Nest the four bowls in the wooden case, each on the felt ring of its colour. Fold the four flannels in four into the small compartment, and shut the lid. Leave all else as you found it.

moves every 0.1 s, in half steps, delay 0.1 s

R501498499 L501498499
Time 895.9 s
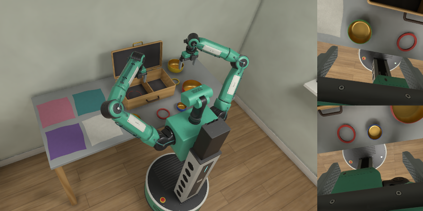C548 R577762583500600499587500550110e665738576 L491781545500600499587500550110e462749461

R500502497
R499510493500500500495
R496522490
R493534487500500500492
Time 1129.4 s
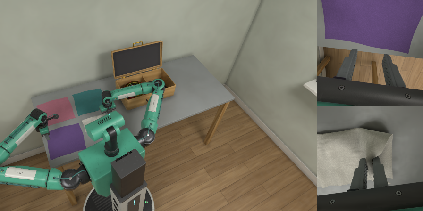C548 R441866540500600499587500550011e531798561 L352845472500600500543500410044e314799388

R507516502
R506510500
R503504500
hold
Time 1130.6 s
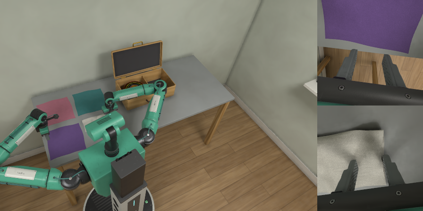C548 R445870542500600499587500550045e535799560 L352845472500600500543500410044e314799388

R513500505
R510498505
R507498502
R503498500
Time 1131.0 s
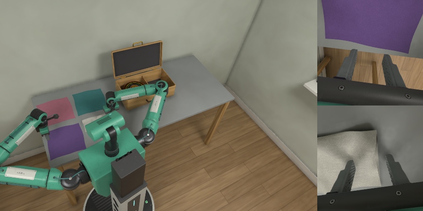C548 R447870543500600499587500550055e537800559 L352845472500600500543500410044e314799388

hold
hold
R501494499
R501488499500500500504
R501478499
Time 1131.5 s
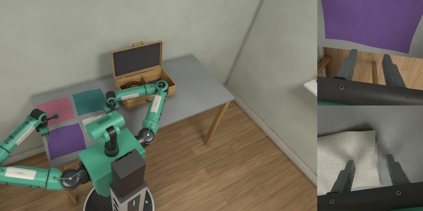C548 R447869543500600499587500550056e537800559 L352845472500600500543500410044e314799388

R501468499500500500509
R500456497
R496448496501500501508
R488444492e485470495
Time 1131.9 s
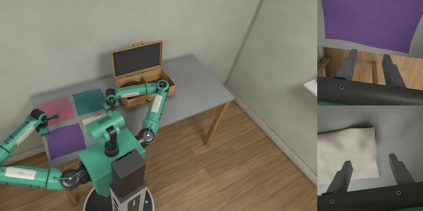C548 R446860543500600499587501550073e538797559 L352845472500600500543500410044e314799388

R479442486501500499508
R468448480
R459458476500500500508
R453466472
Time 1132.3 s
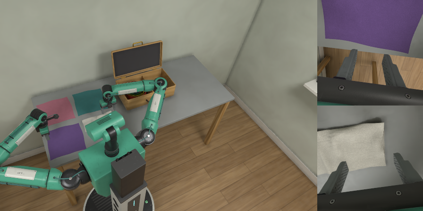C548 R441850540500600500587500550088e533791558 L352845472500600500543500410044e314799388

R450468472500500500506
R452474474
R456476475500500500504e445476496
R467480479e456478494
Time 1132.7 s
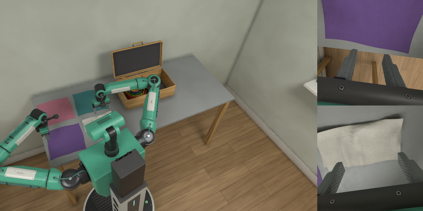C548 R428843534501600500587499550099e518784558 L352845472500600500543500410044e314799388

R475484485
R482490489500500500500
R490492493
R497496497
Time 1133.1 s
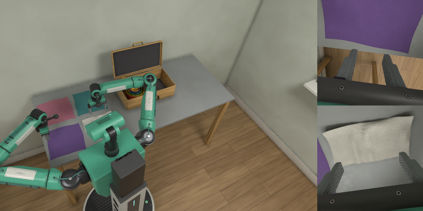C548 R424841531501600500587499550099e513782557 L352845472500600500543500410044e314799388

R501498499
hold
hold
R500502500
R500508503
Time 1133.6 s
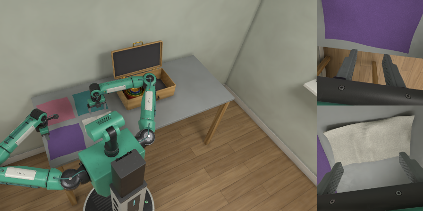C548 R424841531501600500587499550099e513782557 L352845472500600500543500410044e314799388

R498514504
R498520507500500500497
R495530510
R495536513
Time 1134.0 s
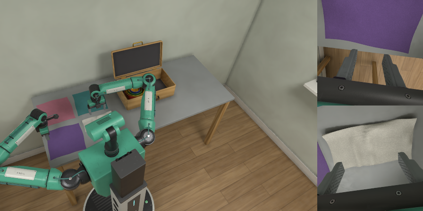C548 R423846533501600500587499550096e512785558 L352845472500600500543500410044e314799388

R494542514
R492548515500500500496e488522508
R494552514e491522508
R497552511e491524508
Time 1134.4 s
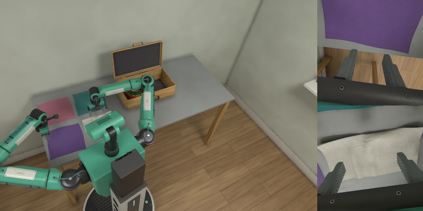C548 R421857536502600500587499550092e510790560 L352845472500600500543500410044e314799388

R500548506e493524507
R499542501e493522507
R501534499e494518505
R501526499e496514504
